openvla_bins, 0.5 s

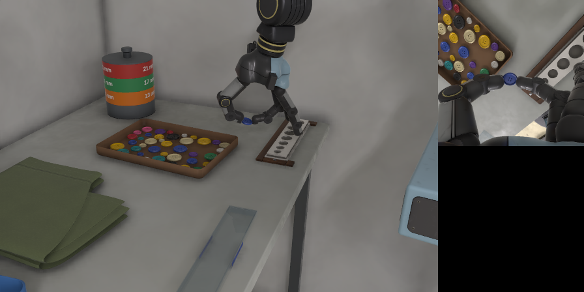R 65 -57 1083, -23 80 56, 96 7 29, 20, tips 0 -24 158, 30 115 164, 0 19 160, -30 115 164. Base. Camera 479, 0 -91 -42

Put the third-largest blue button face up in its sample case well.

203 117 171 107 169 119 29 128 128 128 128 128 128 128 128 128 128 128 128 128 128 128
